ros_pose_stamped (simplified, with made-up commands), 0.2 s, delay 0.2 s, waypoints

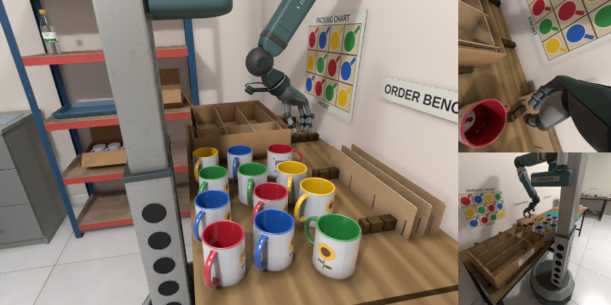R 348 -20 159, 10 -29 -95, 95 32 0, 18, tips 15 30 124, 22 63 125, 5 63 125. Base. Camera -16 -747 442, 18 90 -41, 98 -21 -5
pose: {position: {x: 0.3483, y: -0.0196, z: 0.1590}, orientation: {x: 0.574, y: 0.804, z: -0.092, w: 0.126}}
gripper: {position: 0.0177}
thumb: {thumb_x: 0.0149, thumb_y: 0.0303, thumb_z: 0.1239}
index: {index_x: 0.0215, index_y: 0.0629, index_z: 0.1250}
middle: {middle_x: 0.0046, middle_y: 0.0631, middle_z: 0.1247}
base: {forward: 0.0000, left: 0.0000, turn_left: 0.000}

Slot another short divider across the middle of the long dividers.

pose: {position: {x: 0.3924, y: -0.0652, z: 0.1493}, orientation: {x: 0.622, y: 0.767, z: -0.100, w: 0.121}}
gripper: {position: 0.0174}
thumb: {thumb_x: 0.0150, thumb_y: 0.0302, thumb_z: 0.1239}
index: {index_x: 0.0216, index_y: 0.0630, index_z: 0.1250}
middle: {middle_x: 0.0046, middle_y: 0.0632, middle_z: 0.1247}
